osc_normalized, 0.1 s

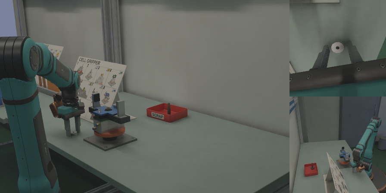R 340 286 17, 0 0 -100, -98 -22 0, 44. Camera -416 -1111 584, 62 74 -26, 76 -65 -4

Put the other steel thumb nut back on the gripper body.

[-0.001, -0.003, -0.002, 0.000, 0.000, 0.000, 0.89]
